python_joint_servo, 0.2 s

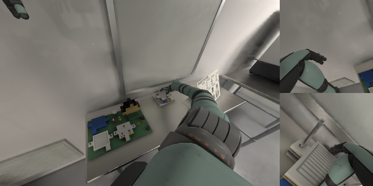R joints 6 69 -18 46 113 -36 -18, 356 -716 70, 4 4 -100, 92 -39 2, 81, tips 12 -19 99, 18 93 102, 4 93 104. L joints 140 25 -79 53 142 -119 100, 423 -76 688, 0 0 -100, -100 0 0, 81, tips 13 10 103, 18 -89 104, 3 -90 105. Torso joints 441. Base. Head -46 41. Camera 51 -65 692, 52 -54 -66, -72 -70 0
right.servo_j([0.099, 1.205, -0.319, 0.809, 1.971, -0.635, -0.307])
right.gripper.move(0.081)
right.move_thumb(0.012, -0.019, 0.099)
right.move_index(0.018, 0.093, 0.102)
right.move_middle(0.004, 0.093, 0.104)
left.servo_j([2.441, 0.430, -1.377, 0.929, 2.473, -2.081, 1.749])
left.gripper.move(0.081)
left.move_thumb(0.013, 0.010, 0.103)
left.move_index(0.018, -0.089, 0.104)
left.move_middle(0.003, -0.090, 0.105)
torso.move(0.441)
base.move(0.000, 0.000, 0.000)
head.move(-0.798, 0.721)

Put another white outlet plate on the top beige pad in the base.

right.servo_j([0.112, 1.189, -0.316, 0.783, 1.970, -0.637, -0.328])
right.move_thumb(0.012, -0.006, 0.103)
right.move_index(0.018, 0.081, 0.105)
right.move_middle(0.004, 0.086, 0.104)
left.servo_j([2.440, 0.428, -1.377, 0.925, 2.472, -2.081, 1.747])
